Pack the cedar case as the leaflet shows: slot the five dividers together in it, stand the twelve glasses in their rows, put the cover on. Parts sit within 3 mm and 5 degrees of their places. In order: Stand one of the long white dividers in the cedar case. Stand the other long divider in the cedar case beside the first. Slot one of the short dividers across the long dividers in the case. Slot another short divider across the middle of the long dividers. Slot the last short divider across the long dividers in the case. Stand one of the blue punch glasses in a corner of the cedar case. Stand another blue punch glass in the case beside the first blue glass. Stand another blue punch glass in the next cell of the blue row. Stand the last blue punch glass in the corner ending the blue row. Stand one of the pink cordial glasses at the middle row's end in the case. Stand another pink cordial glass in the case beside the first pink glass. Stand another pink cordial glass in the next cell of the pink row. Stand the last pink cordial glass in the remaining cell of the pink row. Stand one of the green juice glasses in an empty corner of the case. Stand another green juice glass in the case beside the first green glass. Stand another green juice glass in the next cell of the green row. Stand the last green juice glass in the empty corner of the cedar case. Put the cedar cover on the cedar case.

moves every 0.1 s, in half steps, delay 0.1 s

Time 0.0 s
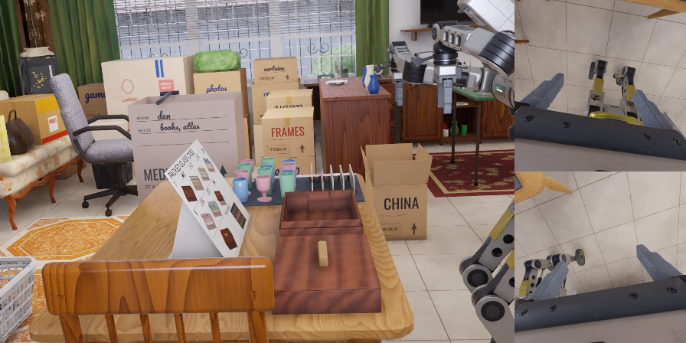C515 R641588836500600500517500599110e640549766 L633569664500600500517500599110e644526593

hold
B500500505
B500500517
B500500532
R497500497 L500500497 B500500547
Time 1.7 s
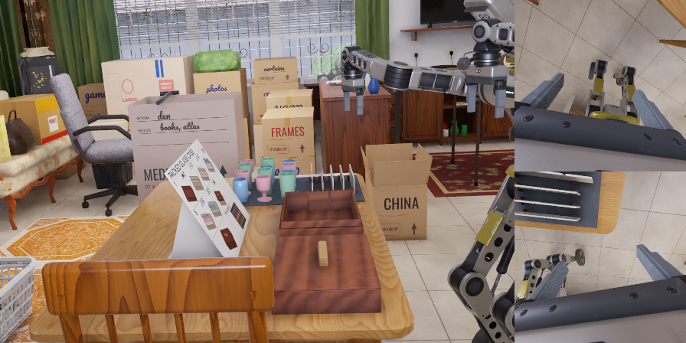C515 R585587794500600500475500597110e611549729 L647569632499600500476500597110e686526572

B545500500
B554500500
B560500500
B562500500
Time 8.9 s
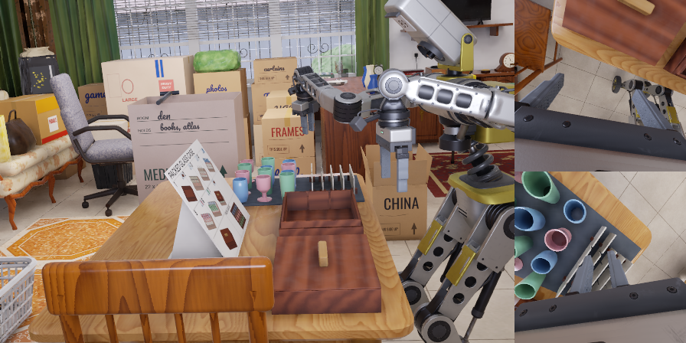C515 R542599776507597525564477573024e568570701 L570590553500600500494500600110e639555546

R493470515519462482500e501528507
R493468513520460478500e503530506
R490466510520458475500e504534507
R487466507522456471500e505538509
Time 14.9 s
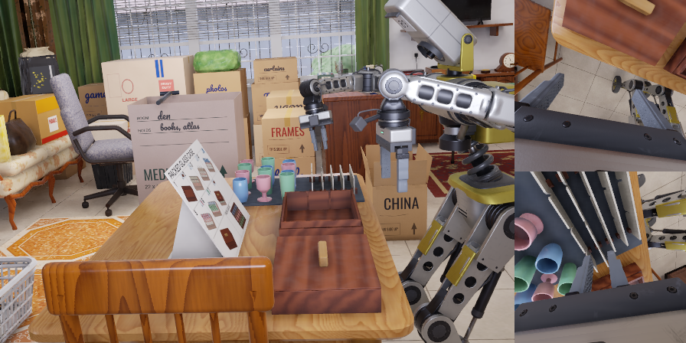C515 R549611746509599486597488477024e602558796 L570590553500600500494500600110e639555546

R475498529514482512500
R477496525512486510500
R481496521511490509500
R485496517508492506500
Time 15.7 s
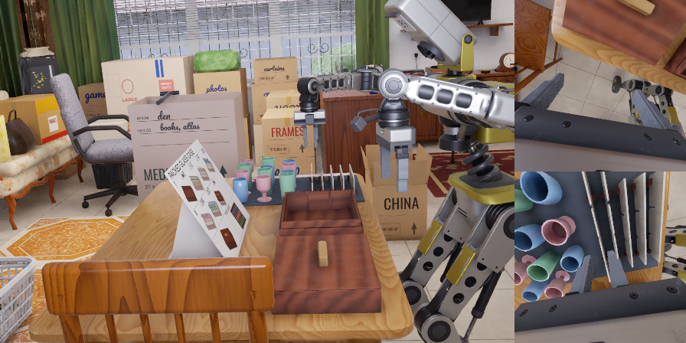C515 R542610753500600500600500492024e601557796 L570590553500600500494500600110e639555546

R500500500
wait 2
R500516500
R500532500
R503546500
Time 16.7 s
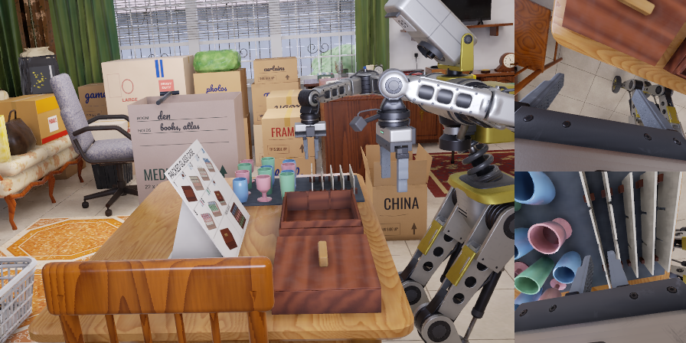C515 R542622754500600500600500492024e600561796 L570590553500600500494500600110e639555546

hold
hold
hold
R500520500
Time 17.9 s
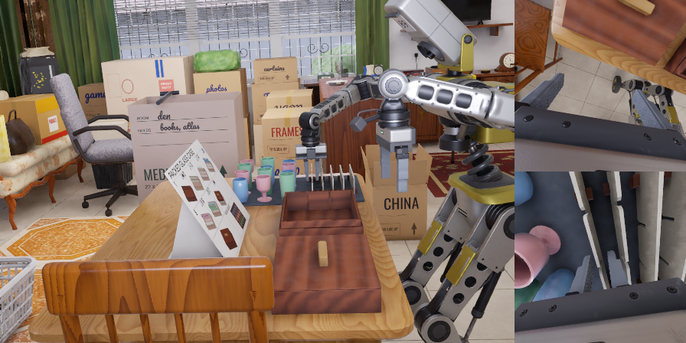C515 R542641754500600500600500492024e598564794 L570590553500600500494500600110e639555546

R500500500500502500476
hold
hold
hold
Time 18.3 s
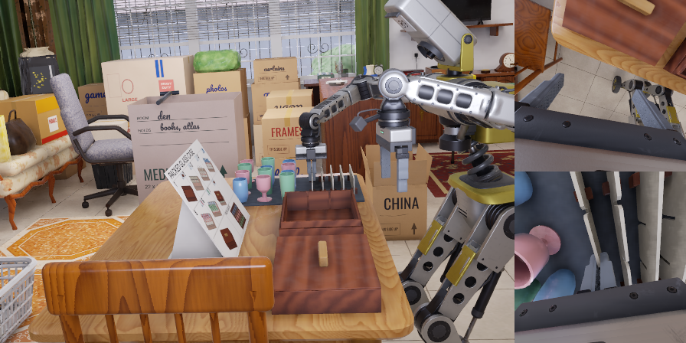C515 R542641754500600500600500491003e598564794 L570590553500600500494500600110e639555546

hold
hold
R500480500
R500458500
R500432500
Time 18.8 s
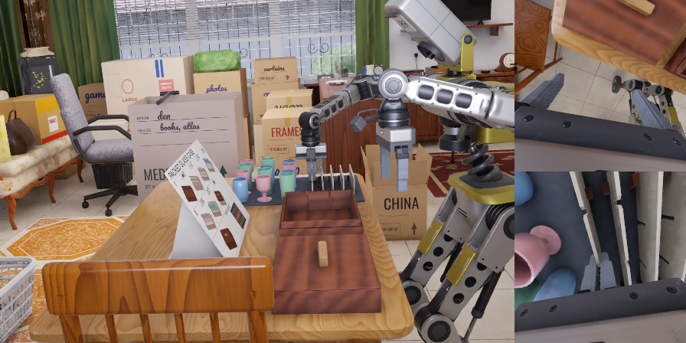C515 R542638754500600500600500491003e599563795 L570590553500600500494500600110e639555546

R500414497
R498410480
R495420455500498500500
R490452426
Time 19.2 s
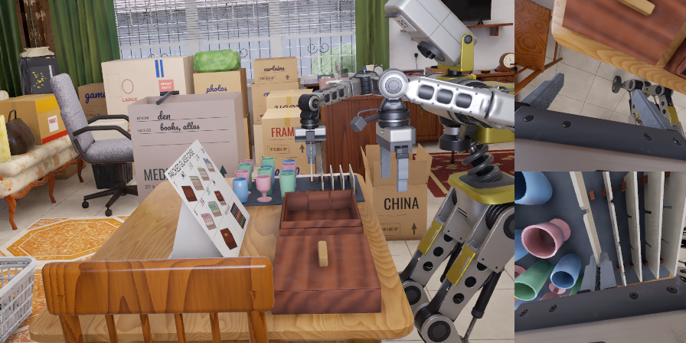C515 R542620751500600500600500491003e598559794 L570590553500600500494500600110e639555546

R487482405
R484496396497500500500e436486450
R486500395
R487500396
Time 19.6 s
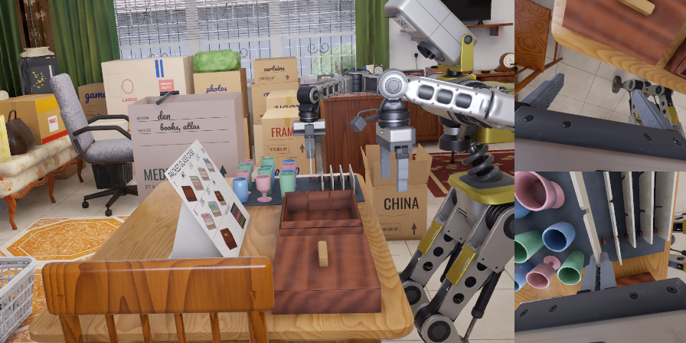C515 R539616730500600499600500492003e584556784 L570591553500600500494500600110e639556546

R487500396497500500500
R486500398
R487500396
R487500396499500501500
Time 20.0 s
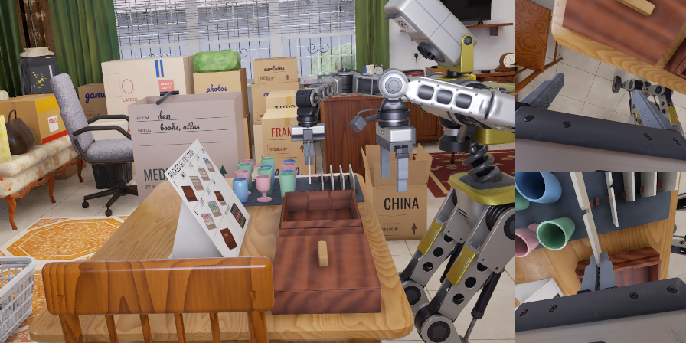C515 R536616707500600498600500492003e572556768 L570590553500600500494500600110e639556546

R487500396
R486500395496500501500
R486500395
R486500398
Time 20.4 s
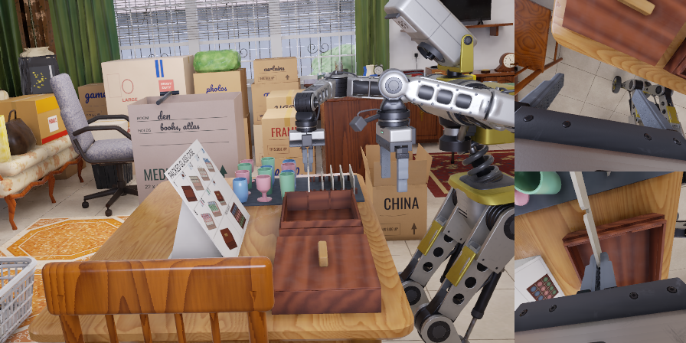C515 R533616684500600496600500492003e564557748 L570590553500600500494500600110e639556546

R487500399499500501500
R488506404e491498406
R488512415
R490522446499500501500
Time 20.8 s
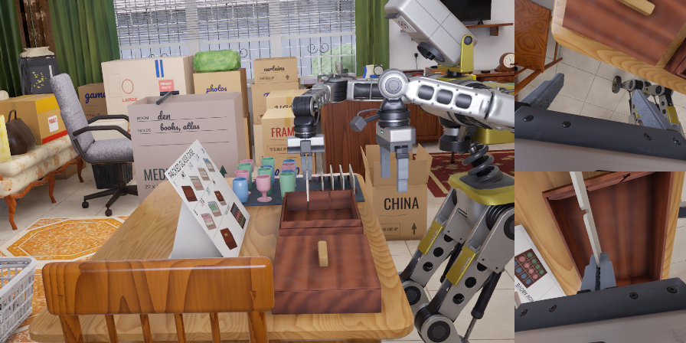C515 R531616662500600496600500492003e562557727 L570590553500600500494500600110e639555546

R495530477
R497520494
hold
hold
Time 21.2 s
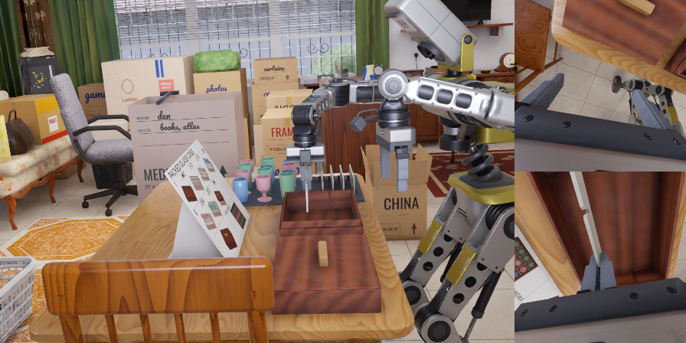C515 R530621656499600495600500492003e562559724 L570590553500600500494500600110e639555546

hold
R501512504
R501520504
R500520503
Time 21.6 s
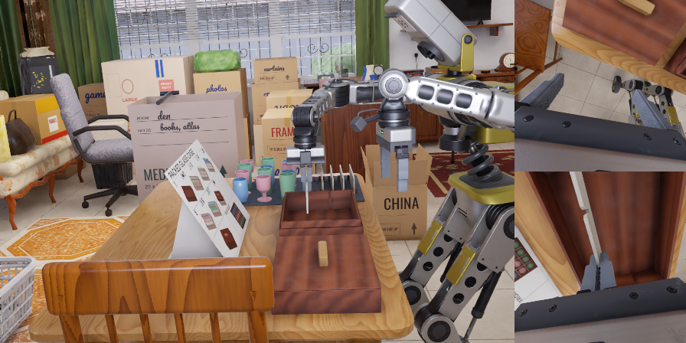C515 R530623657500600495600500492003e562561724 L570590553500600500494500600110e639555546

R499514501
R498510504
R500510506
R501516504
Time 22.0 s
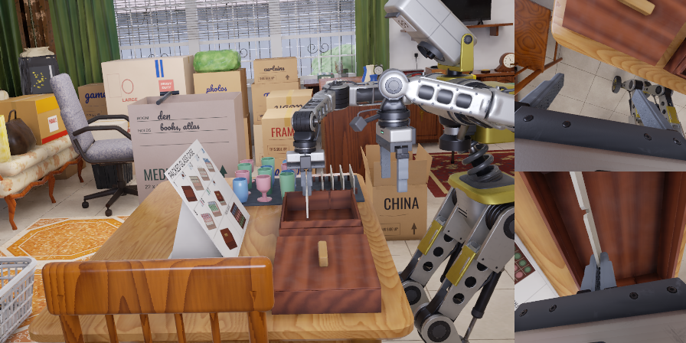C515 R530626657499600495600500492003e562562725 L570590553500600500494500600110e639555546

R500522503
R500524500503500500500
R499524499506500500500
R499528499507500499500
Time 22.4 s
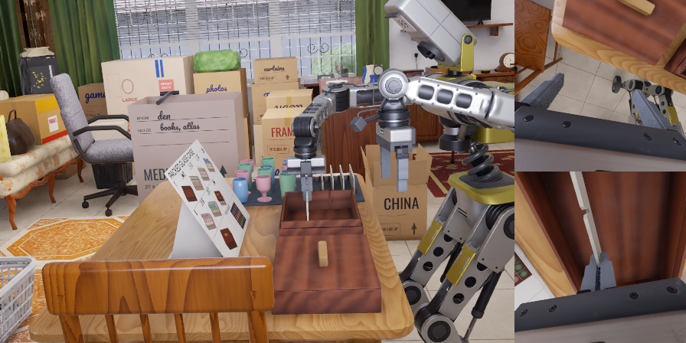C515 R530631657499600497600500492003e562564723 L570590553500600500494500600110e639555546

R501532499
R501532499
R499530499
R500526500
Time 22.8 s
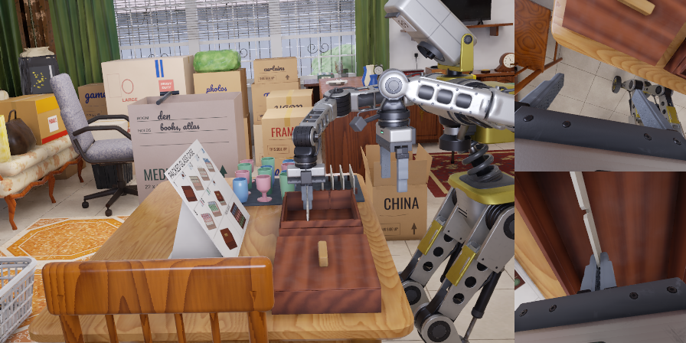C515 R530638657500600499600500492003e562568720 L570590553500600500494500600110e639555546

R501520499
R500514500
R500510500
hold
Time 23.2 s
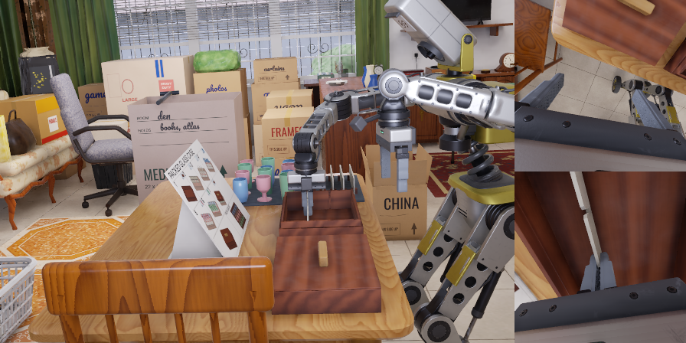C515 R530641657500600500600500492003e563570720 L570590553500600500494500600110e639555546

R500502500500500500500
hold
hold
R500502500500500500521
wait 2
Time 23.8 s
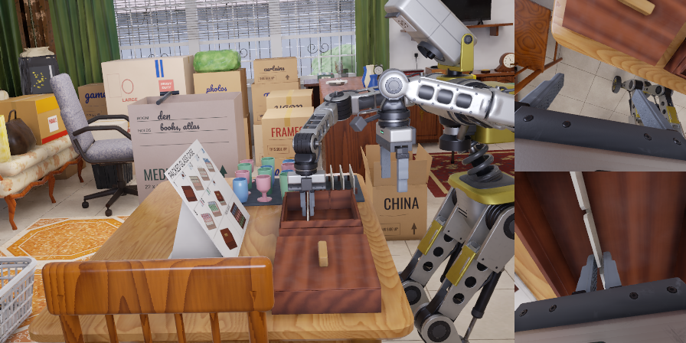C515 R530641657500600500600500492024e563570720 L570590553500600500494500600110e639555546

hold
hold
hold
R500480500
R500456500
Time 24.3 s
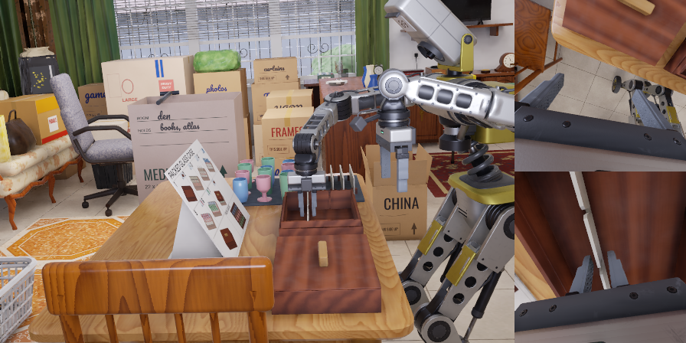C515 R530640657500600500600500492024e562569720 L570590553500600500494500600110e639555546

R500428503
R503412509
R509426538
R518454574
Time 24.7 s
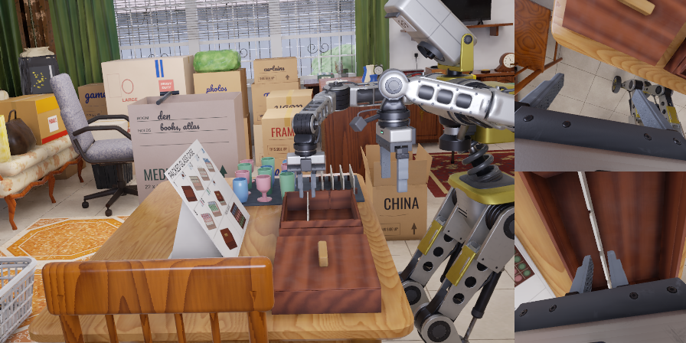C515 R531623661500600500600500492024e562560726 L570590553500600500494500600110e639555546

R520480597
R522498604
R524506607
R524506607
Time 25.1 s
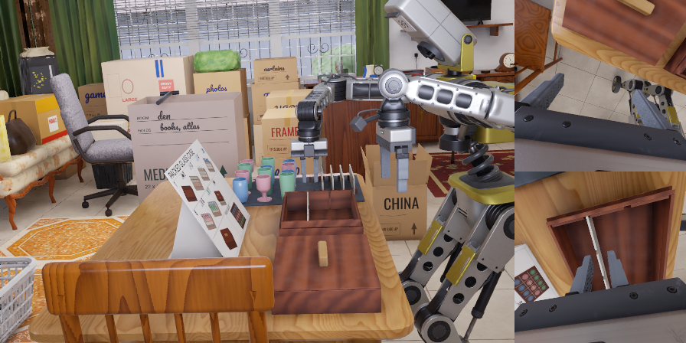C515 R536621683499600499600501492024e564558749 L570590553500600500494500600110e639555546

R524506607
R526506608
R526504608
R524504607e556496582
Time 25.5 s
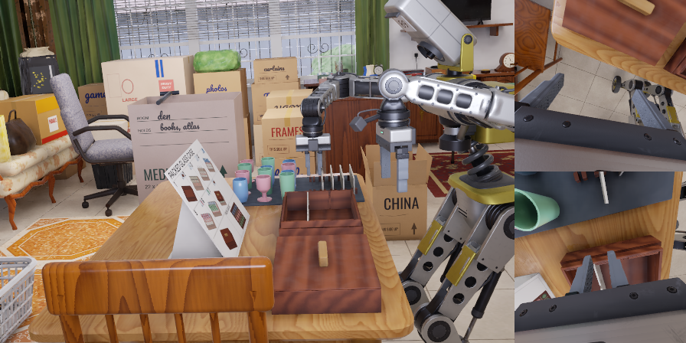C515 R541622707499600499600501492024e574558771 L570590553500600500494500600110e639555546

R523504605e560496578 Le501494501
R524504604
R524504604
R524506604
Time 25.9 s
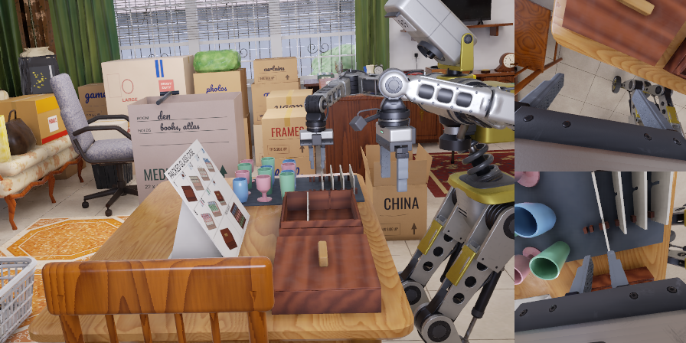C515 R546623730500600499600500492024e589558788 L570590553500600500494500600110e639554546

R523504600
R520502594
R517502573
R512502547
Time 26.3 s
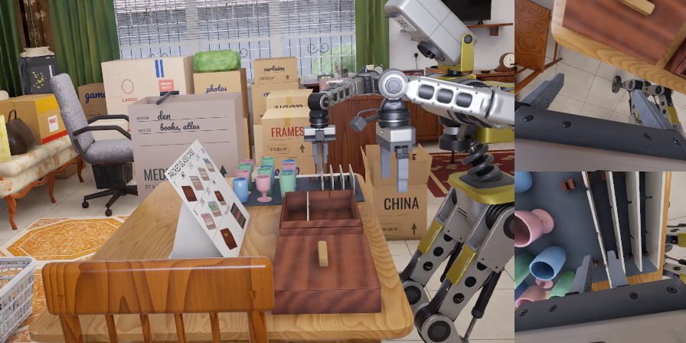C515 R550623750500600499600500492024e604560798 L570590553500600500494500600110e639554546

R505502523
hold
hold
hold
hold
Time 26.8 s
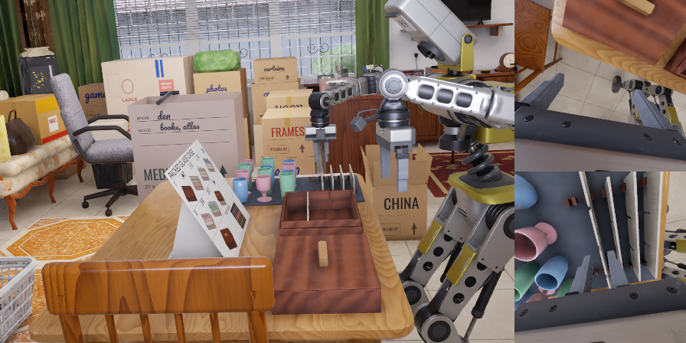C515 R551624753500600500600500492024e606560799 L570590553500600500494500600110e639554546

R500518500
R499540501
R500558503
R500564503
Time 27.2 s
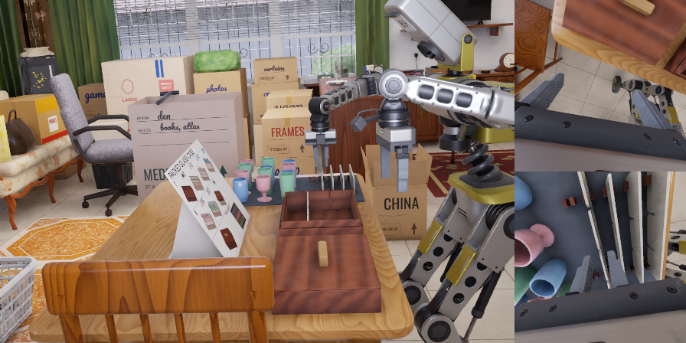C515 R551631753500600500600500492024e605562798 L570590553500600500494500600110e639554546

R501556501e486506494
R500542500
R500522500
R501508501
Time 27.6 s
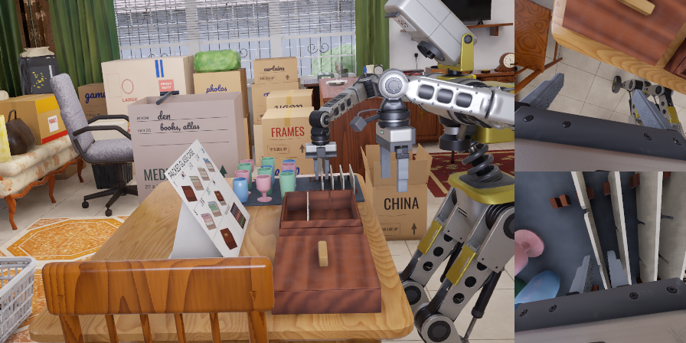C515 R551641753500600500600500492024e604563797 L570590553500600500494500600110e639554546

hold
R500498500500500500476
hold
R500500500
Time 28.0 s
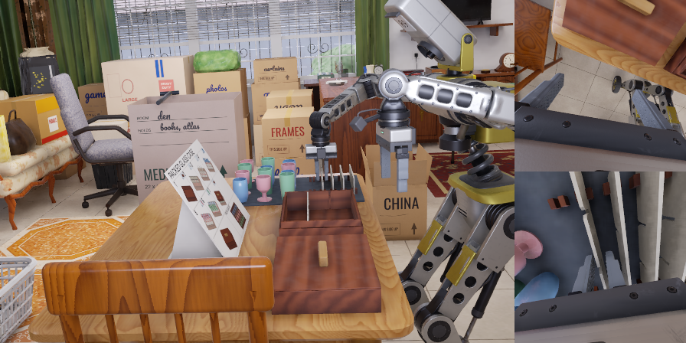C515 R551641753500600500600500492003e604563797 L570590553500600500494500600110e639554546

hold
hold
hold
R500482500
R500458500
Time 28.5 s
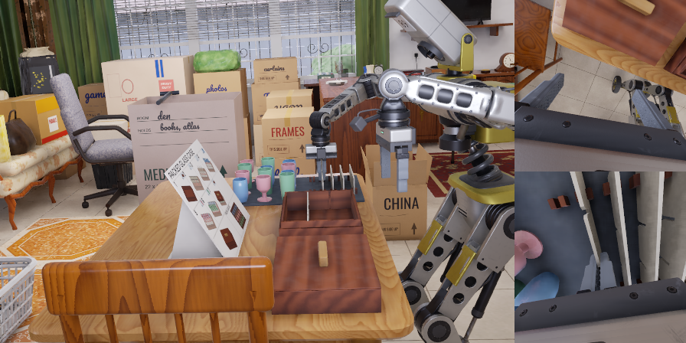C515 R551639753500600500600500492003e604563797 L570590553500600500494500600110e639554546

R500432500
R499414496
R499410479
R498420455
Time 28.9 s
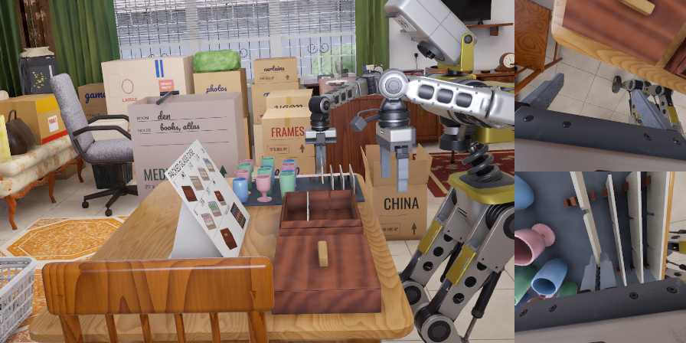C515 R551622751500600500600500492003e606560798 L570590553500600500494500600110e639554546

R496450426
R495482405499500499500e436484464
R495498397e429484454
R495500397e430488450
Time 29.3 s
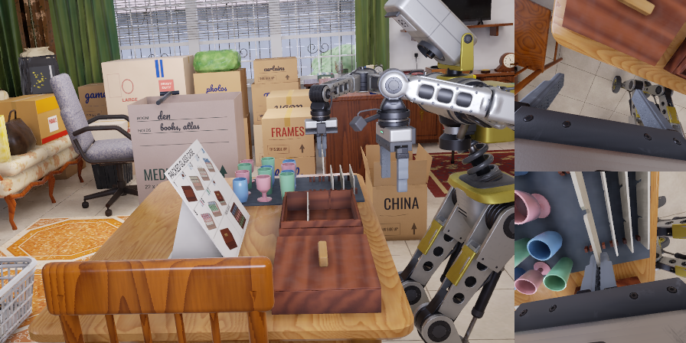C515 R550615732500600500600500492003e593556791 L570590553500600500494500600110e639554546

R497500395497500500500e432492443
R496500394e434492436
R494500395e437494431
R494498395497500503500e442492425
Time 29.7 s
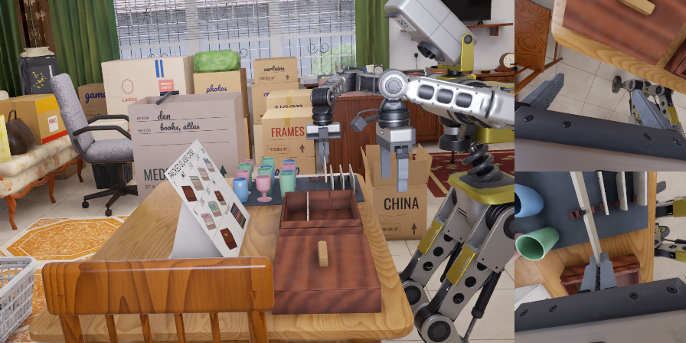C515 R549615709501600499600499492003e577554776 L570590553500600500494500600110e639554546

R495500397
R495500397497500500500
R494500395497500500500
R494500395
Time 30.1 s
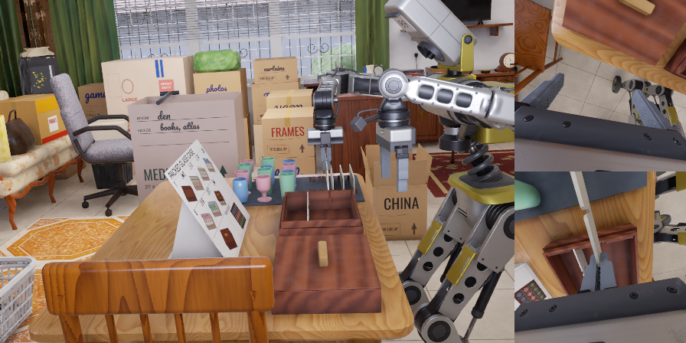C515 R548615686500600497600500492003e567554757 L570590553500600500494500600110e639554546

R497500395
R495500397497500500500
R495506402496500501500
R496512415
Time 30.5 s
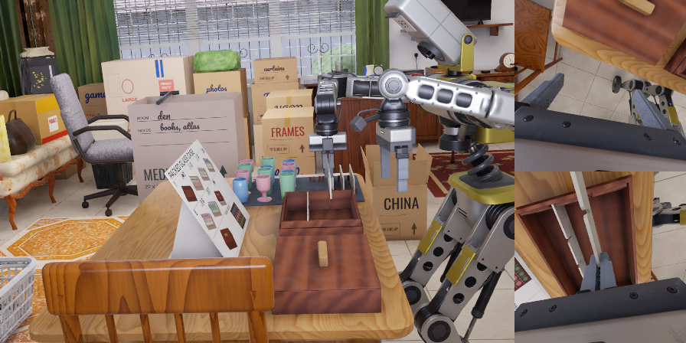C515 R548616663500600496600499491003e562555736 L570590553500600500494500600110e639554546

R497522445
R498530477
R499522496
hold
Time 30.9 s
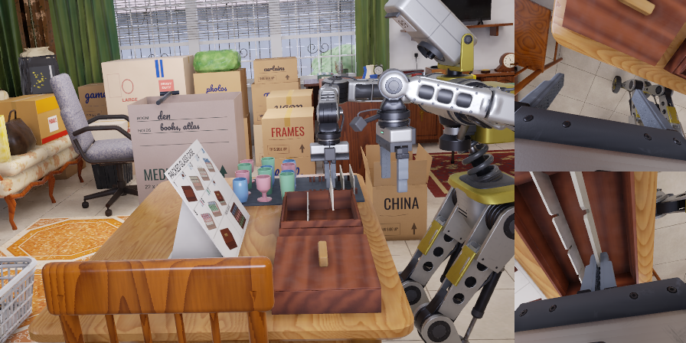C515 R547621655500600495600500492003e562558728 L570590553500600500494500600110e639554546

R500500500
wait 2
R500508503
R500518503
R500520503
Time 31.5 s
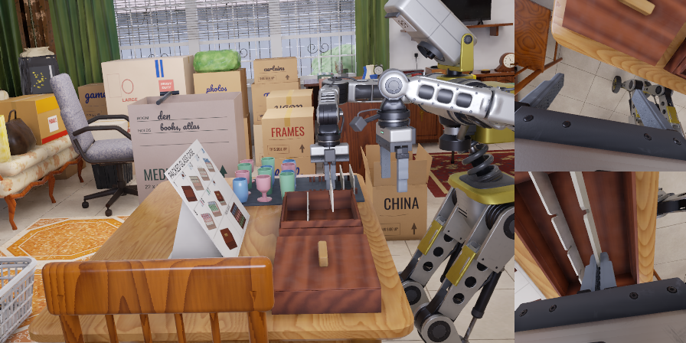C515 R547622656500600495600500492003e562559729 L570590553500600500494500600110e639554546

R499514501
R500510503
R501512504
R501516504
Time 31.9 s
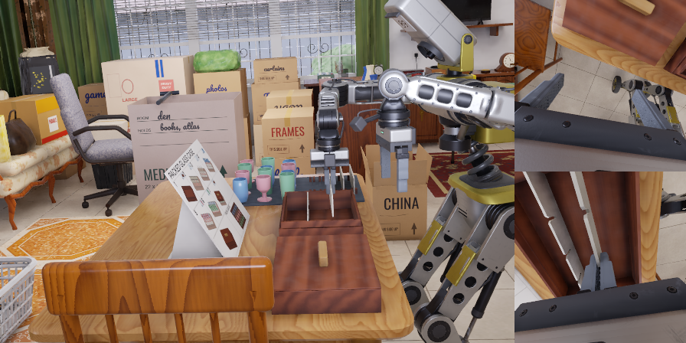C515 R547625656500600495600500492003e561561729 L570590553500600500494500600110e639554546

R500518500
R499522499503500500500
R500526497506500500500
R500528497507500499500
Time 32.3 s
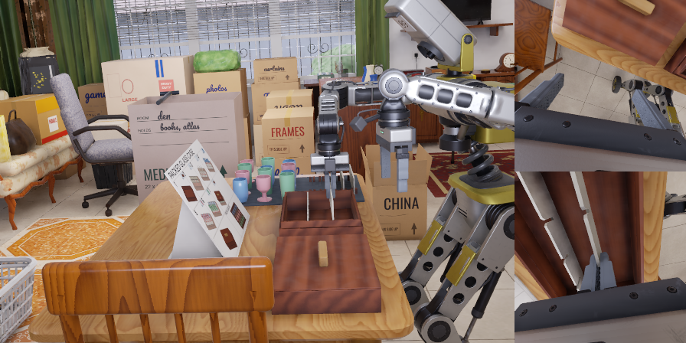C515 R547630656500600497600500492003e562563727 L570590553500600500494500600110e639554546

R500530497
R500530500
R500530500
R500526500
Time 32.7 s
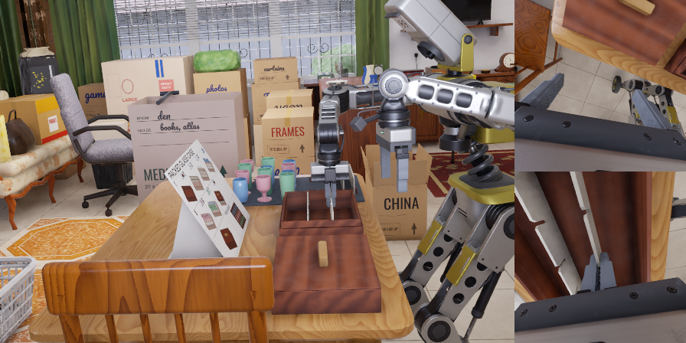C515 R547636656500600499600500491003e562566725 L570590553500600500494500600110e639554546

R500522500
R500516500
R500510500
hold
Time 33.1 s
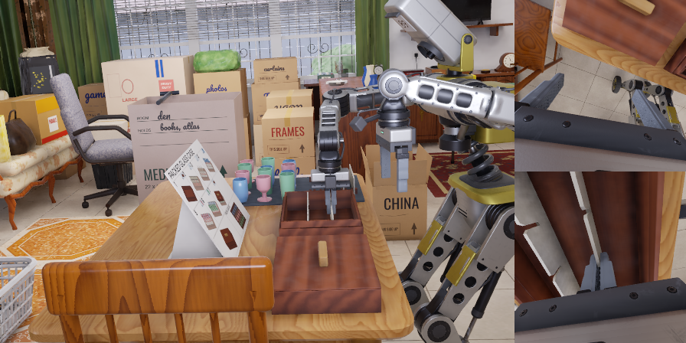C515 R547641656500600499600500492003e562568725 L570590553500600500494500600110e639554546

R500502500500500500500
hold
hold
R500502500500500500521
hold
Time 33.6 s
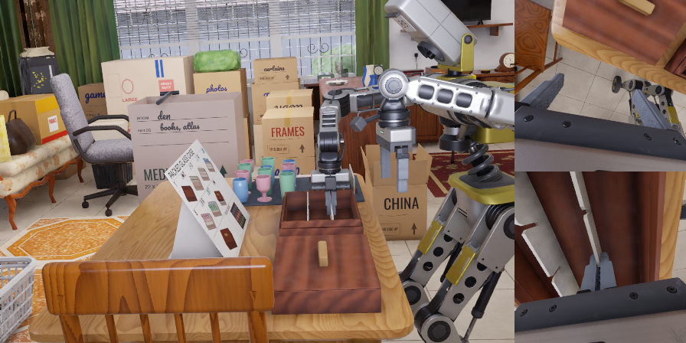C515 R547641656500600500600500492003e562568724 L570590553500600500494500600110e639554546

hold
hold
hold
hold
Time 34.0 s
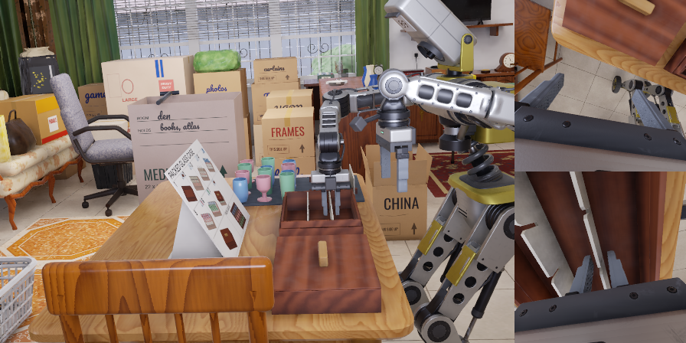C515 R547641656500600500600500492024e562569724 L570590553500600500494500600110e639554546

R500478500
R500454500e498468507
R500430500
R503416509
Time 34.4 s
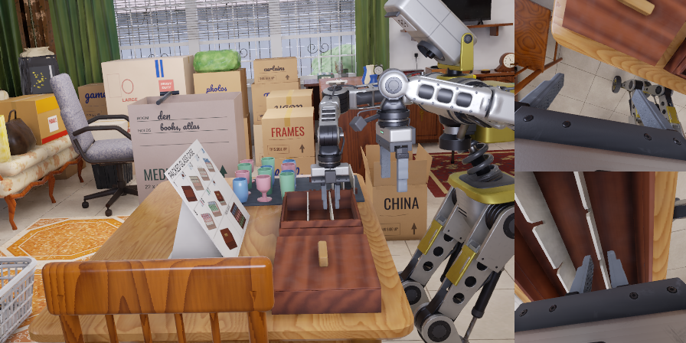C515 R547632656500600500600500492024e562563725 L570590553500600500494500600110e639554546

R506428541
R511454575
R512480596 L500498500
R513496604
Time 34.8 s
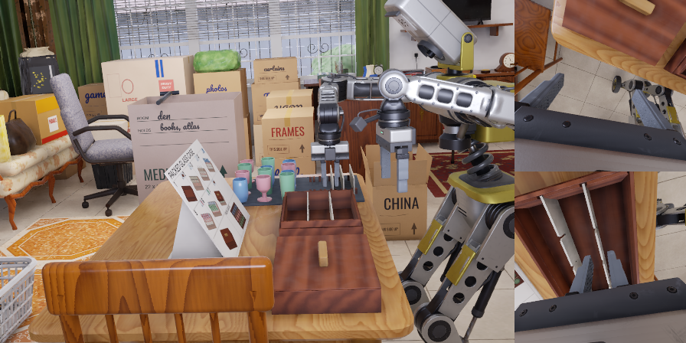C515 R549621670500600499600500492024e562556741 L570590553500600500494500600110e640554546

R516504606
R516506606
R514506608
R514504608
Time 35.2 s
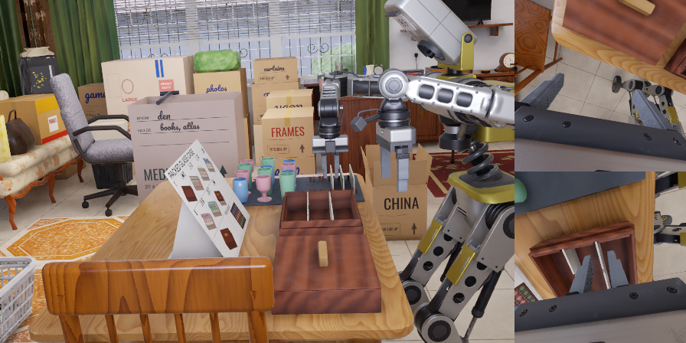C515 R552621694500600499600500492024e570556764 L570590553500600500494500600110e640554546

R514504605e556498588
R514504605e564496585
R516504606
R516504606
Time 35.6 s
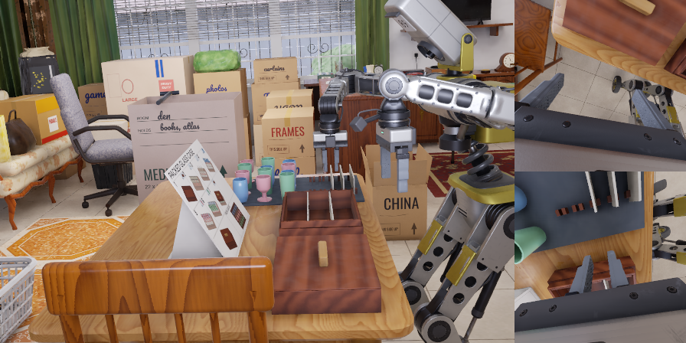C515 R555622717500600499600500492024e584557783 L570590553500600500494500600110e639554546

R514504605
R514504605
R513504601
R512504594
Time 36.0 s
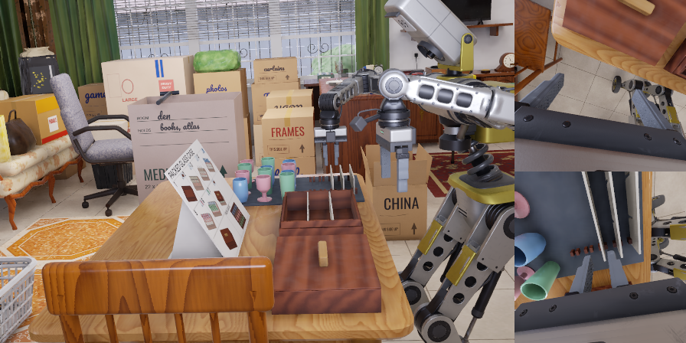C515 R558623740500600499600500492024e603559797 L570590553500600500494500600110e639554546

R510502571
R506500547
R504500524
hold
